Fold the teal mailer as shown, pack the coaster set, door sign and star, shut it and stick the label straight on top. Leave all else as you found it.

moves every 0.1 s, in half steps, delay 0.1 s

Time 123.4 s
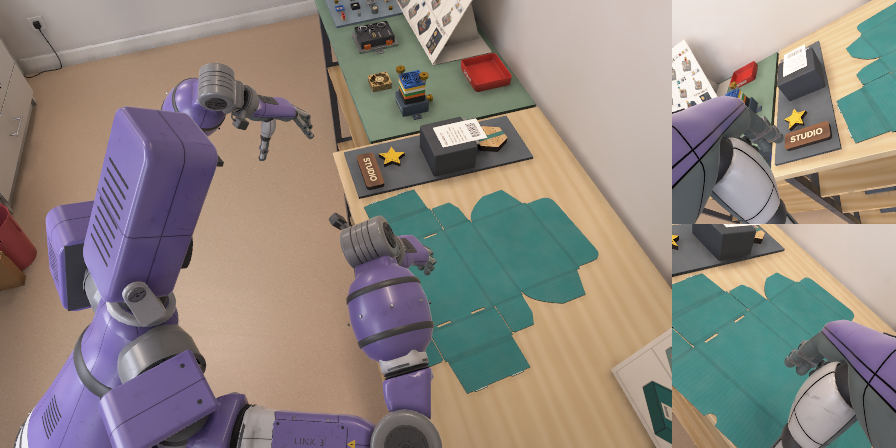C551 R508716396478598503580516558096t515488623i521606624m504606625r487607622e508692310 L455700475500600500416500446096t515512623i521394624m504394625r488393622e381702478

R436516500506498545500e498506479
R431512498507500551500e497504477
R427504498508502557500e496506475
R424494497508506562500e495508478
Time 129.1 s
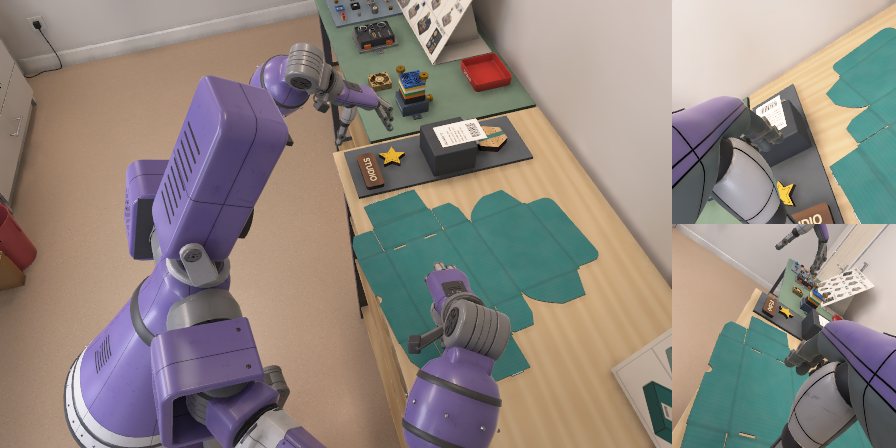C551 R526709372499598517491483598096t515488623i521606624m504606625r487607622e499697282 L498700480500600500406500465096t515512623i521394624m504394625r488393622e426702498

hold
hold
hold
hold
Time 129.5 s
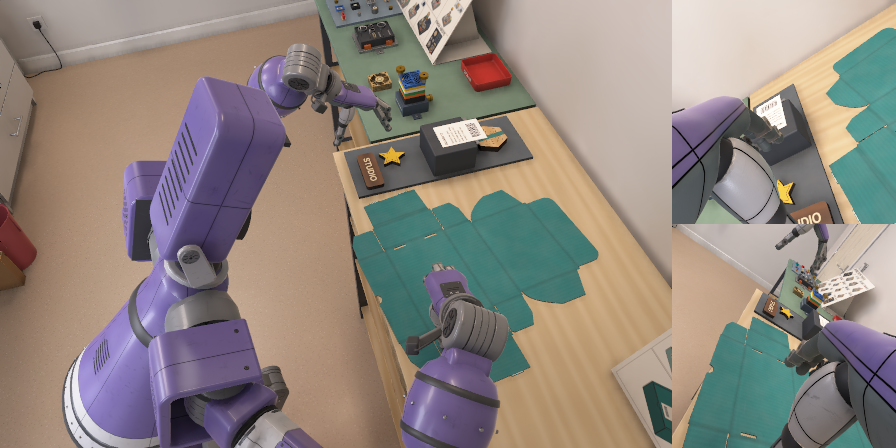C551 R526709372499598517491483598096t515488623i521606624m504606625r487607622e499697282 L497700479500600500406500465096t515512623i521394624m504394625r488393622e426702498

Ri499500500m500495500r500499500
Ri497500500m500471496r500482501
Ri496500500m501447477r501452490
Ri495500500m502448460r502438461
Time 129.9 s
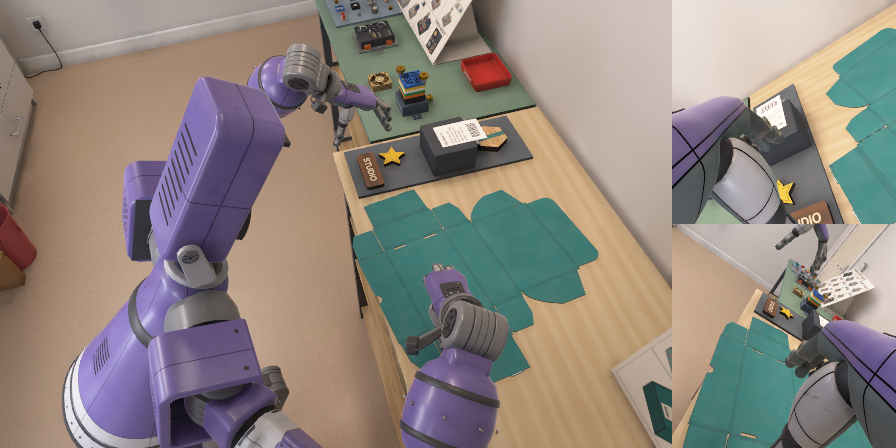C551 R526709372499598517491483598096t515488623i520606624m504596625r487601622e499697282 L497700479500600500406500465096t515512623i521394624m504394625r488393622e426702498

Rm502470456r502458450
Rr502484463
Rm500499489r501498481
Rm500500497r500500492
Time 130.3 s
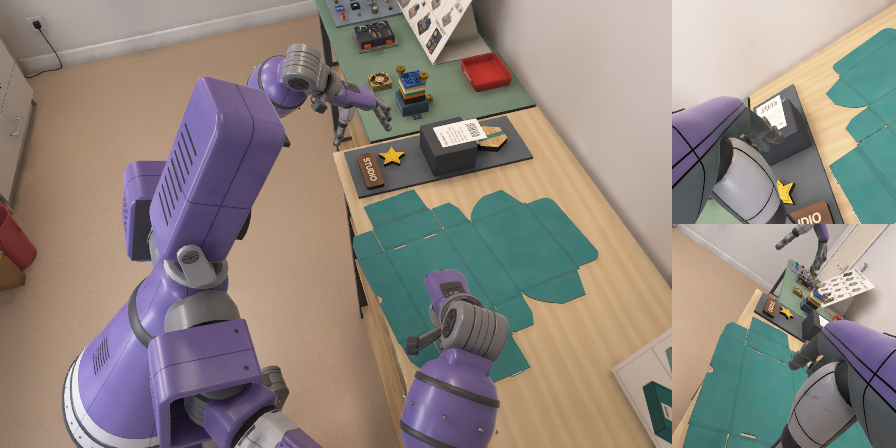C551 R526709372499598517491483598072t515488623i515605624m506544577r490541575e499697282 L497700479500600500406500465096t515512623i521394624m504394625r488393622e426702498

Rr500500495
hold
hold
Li499500500m500508500r500502501
Li497500500m500530494r500525500
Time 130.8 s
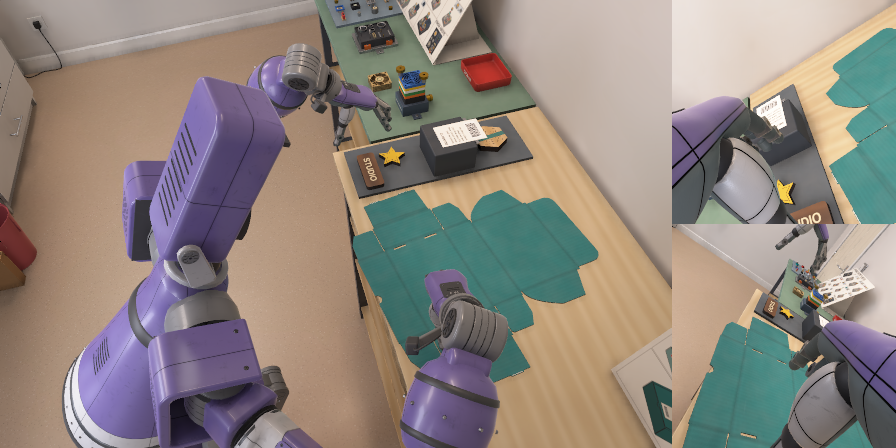C551 R526709372499598517491483598072t515488623i515605624m506544575r490540566e499697282 L497700479500600500406500465096t515512623i521394624m504394625r488393622e426702498

Li495500500m501553474r501555484
Li495500500m502550454r502558458
Lm502528458r502536446
Lm501508476r501510465
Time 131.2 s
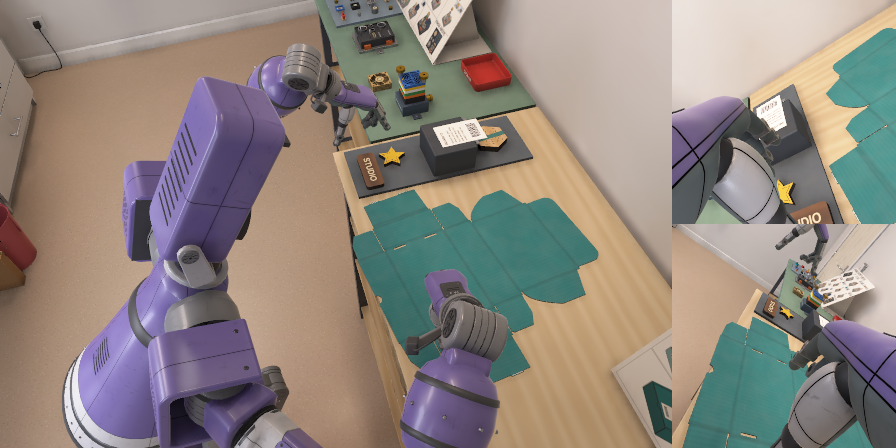C551 R526709372499598517491483598072t515488623i515605624m506544575r490540566e499697282 L497700479500600500406500465076t515512623i516395624m505448599r488449604e426702498

Lr501501485
Lr501501496
hold
Lr500500499
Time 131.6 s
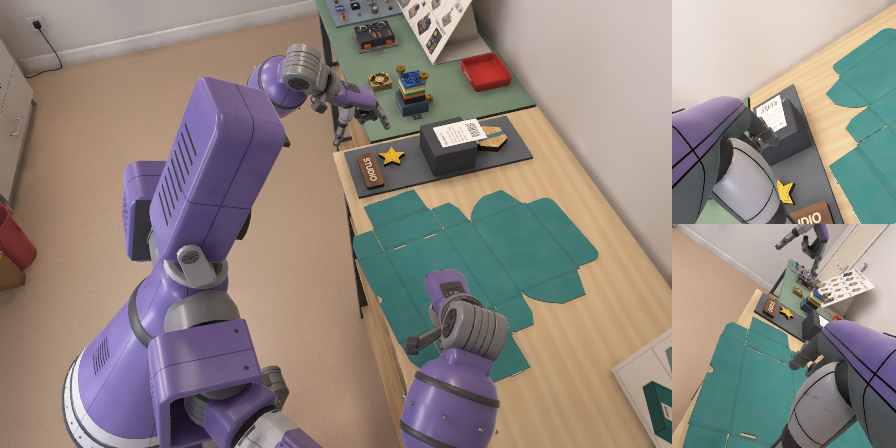C551 R526709372499598517491483598072t515488623i515605624m506544575r490540566e499697282 L497700479500600500406500465072t515512623i515395624m506456575r490460567e426702498

R500508500t500503501i500491502 L500504496500504500500t500497501i500509502
R500542500t500509502i500486502 L500524482498524496500t500491502i500514502e465502507
R501578502t500511501i500484497 L497544468499544494500t500489501i500516497e440508511
R499596503t500512500i500488492 L495556460498556492500t500488500i500512492
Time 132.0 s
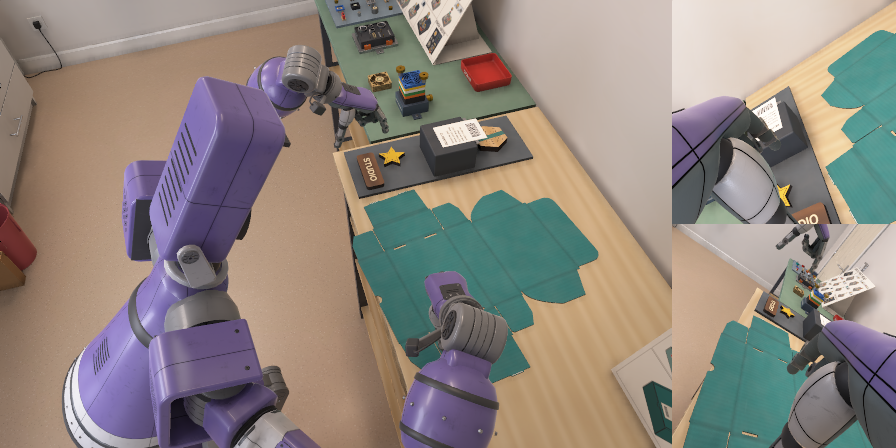C551 R526712372499598517491483598064t515491624i515597625m506544575r490540566e498698282 L497702478501600500404501472064t515509624i515403625m506456575r490460566e423703499

R499594503t500509497i500489485 L497558456496560493500t500491497i501511485e454536499
R501592502t500509492i501490486 L499560455495562491500t500491492i501510486e463540495
R502592504500498500500t500512484i501490491 L499562455497562490500t500488484i501510491
R502586504t501510485i501497497 L497560456497560490500t500490485i500503497
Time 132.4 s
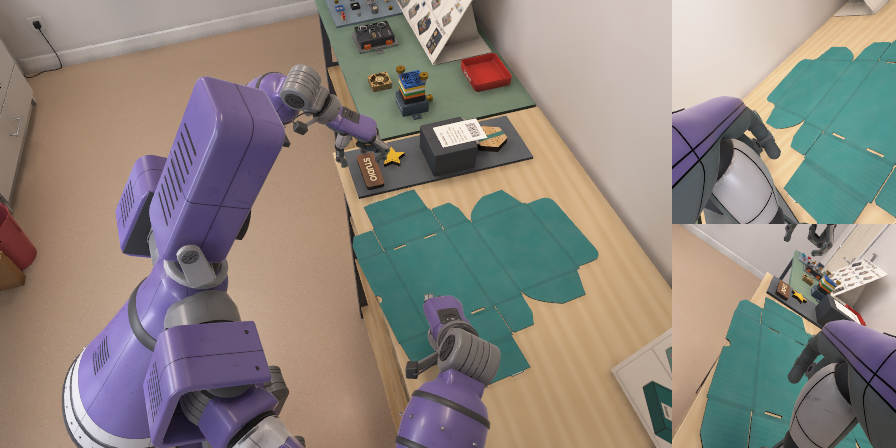C551 R526732372498598517491483598040t516506622i515579611m506544575r490540566e495704279 L497714469506600496401506514040t516494622i516421611m506456575r490460566e413709499

R500574504t501511490i501497499 L498558458496558493500t501489490i501503499
R500546504t499501501i501496499m500500499 L498562458496560493500t499499501i500504499m500500499
Rt499506501i501490497m500500497r500501498 L498562458498560492500t500494501i502510497m500500497r500500497
R500502500t500502498i499500500m500499500r500501500 L497564461498560492500t500498498i500500501m500501500r500501500
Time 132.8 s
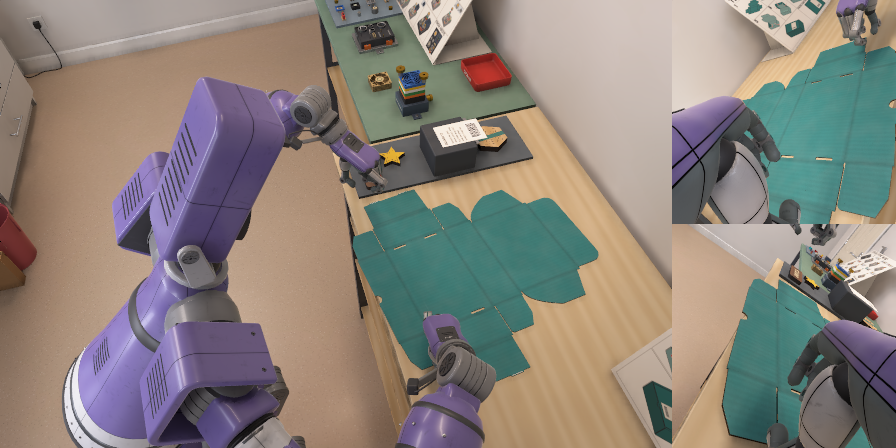C551 R526747373498598517490482598025t516518608i517573607m506544574r490540566e494709279 L496727459509599491417513555025t516482608i517427607m506456574r490460566e410716497

Rt501506496i500498500m500500499r500500499 L501564468498552492500t501494496i500502500m500500499r500500499
Rt501509495i501495498m500500497r500500497 L503574476498532496500t500505498i499495501m500500501r500500501
Rt500499500i499503501m500500501r500499501 L503574485499512498500t500501500m500500501
L501546493r500500501
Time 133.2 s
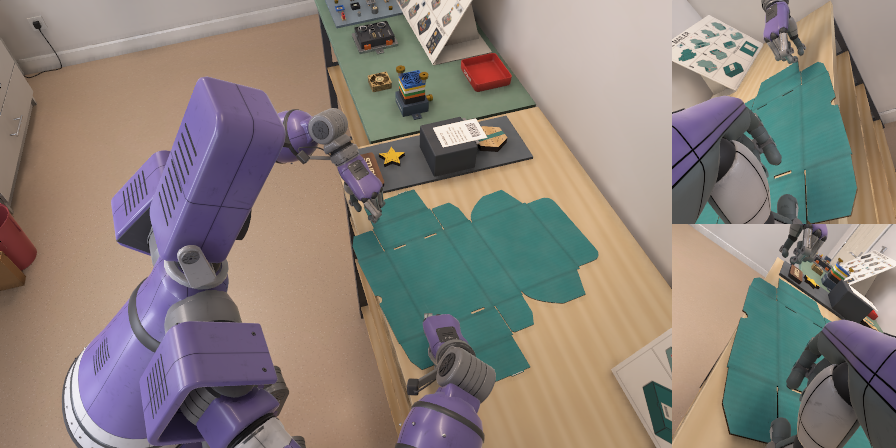C551 R526748373498598517490483598016t516525605i517567606m506544572r490541564e494709279 L496742452510598486442517580020t516479606i517430607m506456573r490460565e413725493

Ri499506502
hold
hold
R504522498 L504522503
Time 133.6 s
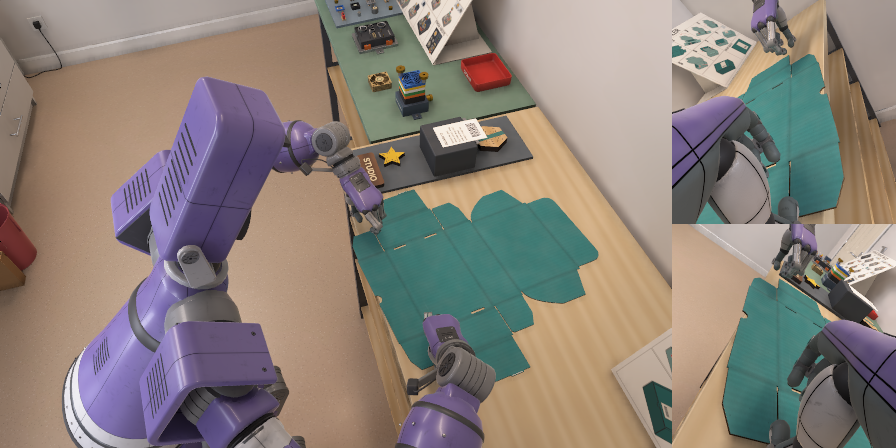C551 R526747373498598517490483598022t516521607i517572608m506543574r490540566e494709279 L497747451510598486443518580023t516479607i517427607m506457574r490460566e412727492

R507544496 L505544502
R505546497 L504546500
R502536499 L503534501
R500518500 L500518500
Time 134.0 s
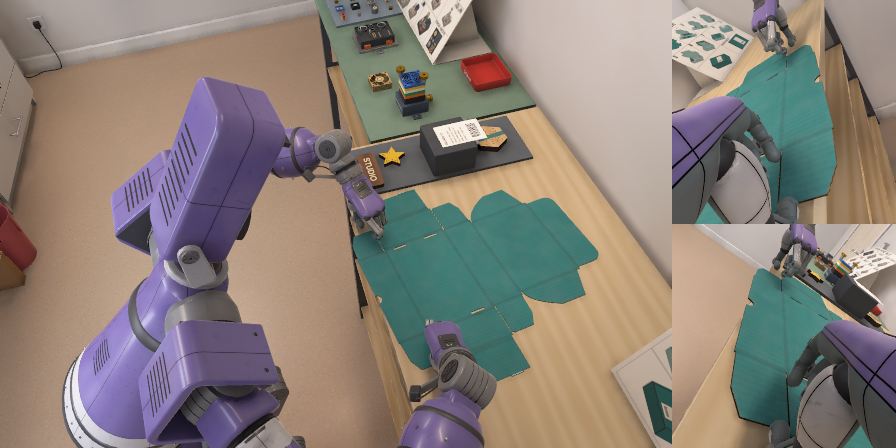C551 R527754373498598517490483598022t516521607i517573608m506543574r490540566e493712280 L497754451510598486443518580023t516479607i517427607m506457574r490460566e411730491

hold
hold
hold
R498502508e504496503 L503500494
R496502514 L507502487t501499500
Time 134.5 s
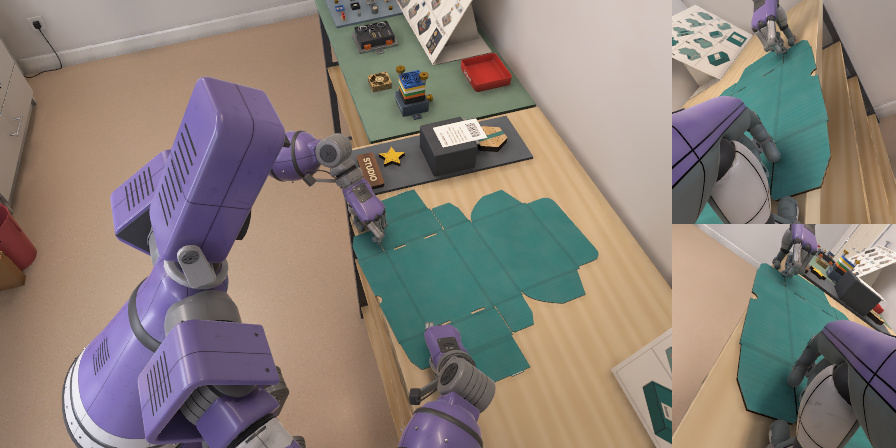C551 R527757373498598517490483598022t516521606i517573608m506543574r490540566e493713280 L497756451510598486443518580022t516479606i517427607m506457574r490460566e411730490

R497502511 L505502488
Lt501499500
R502502495t501501500 L505502488
R504502486 L508502480
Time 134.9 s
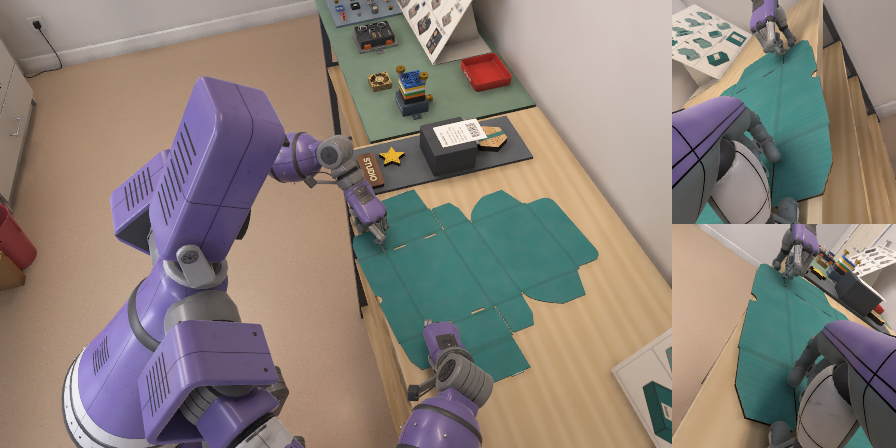C551 R527756374499599517490483598023t516520607i517573608m506543574r490540566e494712280 L498756450510598486443517580023t516480607i517427607m506457574r490460566e412731490

R506502481t501502500 L509502475
R508502480 L508502473t501498499
R508502482 L508502473
R507502483 L508502477t501497499
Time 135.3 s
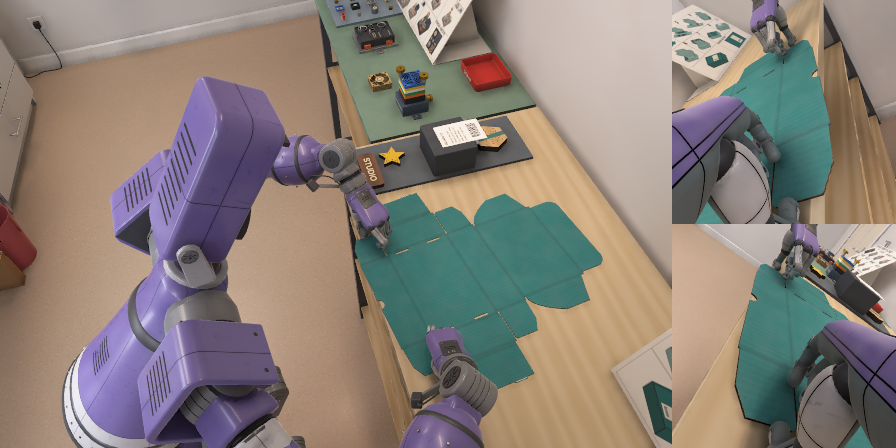C551 R528756370499599517490483598023t516520607i517573608m506543574r490540566e492711279 L500756446510599486443517580023t516480607i517427607m506457574r490460566e414732489

R503498489 L507496483
R501492497t501503499 L503492489
R497484504 L502484495t502496499
R497478506t502504499 L502478495
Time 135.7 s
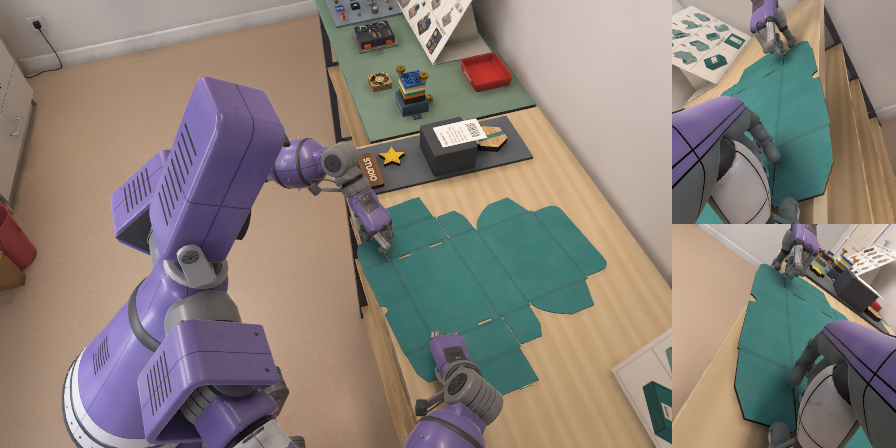C551 R529756368499599517490483598024t516520607i517573608m506543574r490540566e491710277 L501756443510599486443517580023t516480607i517427607m506457574r490460566e416733488

R496472509 L504472491
R493468513t502504498 L504468486
R492466518 L506466481t501495499
R490466524t502505498 L508466477
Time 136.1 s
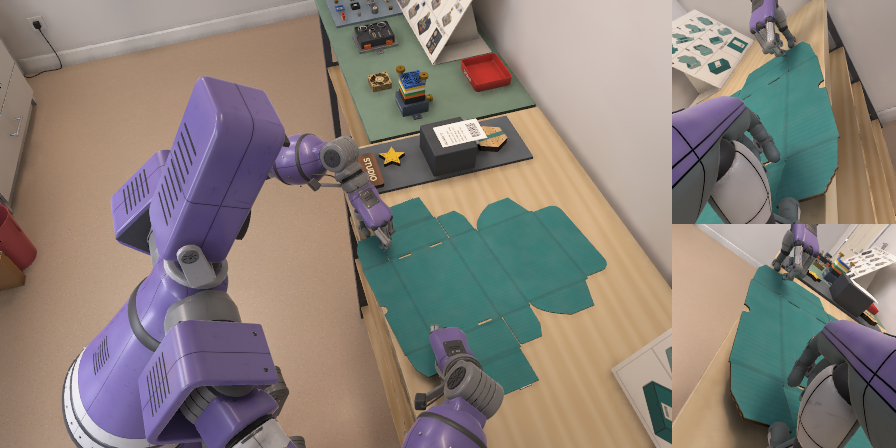C551 R529750369499599517490483598024t516520607i517573608m506543574r490540566e492709278 L501750442510598486443517580023t517480607i517427607m506457574r490460566e418731489

R489468526 L509468475
R488472529 L511472469t501495499
R487478532t501503500 L512476467
R487480534 L513480466
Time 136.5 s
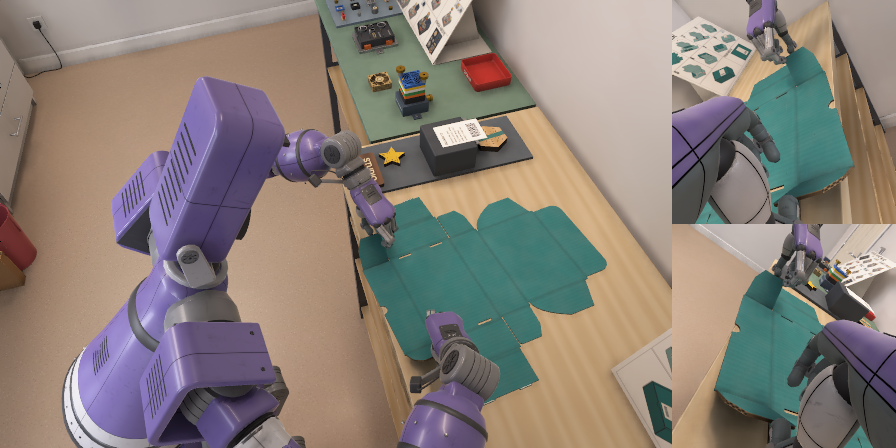C551 R527744372499599517490483598021t517522605i517573608m506543574r490540566e494708280 L502744438510598486443517580022t517479606i517427607m506457574r490460566e424730488

R487486534t501502501 L513486466t501498501
R487494534t501501502e516500517 L513494468
R487500532t499498501 L511500469t499502501
R487508532t499497501 L511510469t499503500
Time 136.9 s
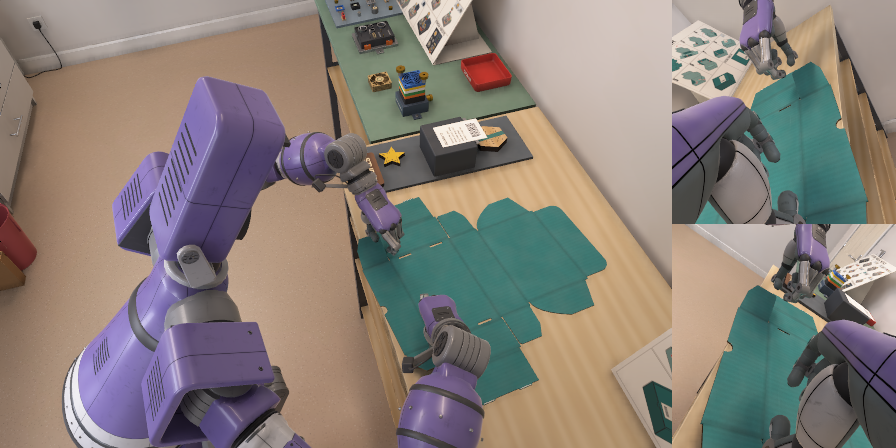C551 R524741380498599517490483598019t518524606i517573608m506543574r490540566e498709284 L506740431510598486443517580018t518475606i517427607m506457574r490460566e430731486

R489520531 L511522469t499503500
R489532531 L512530471
R491536525 L509536475
R491540521 L508540477
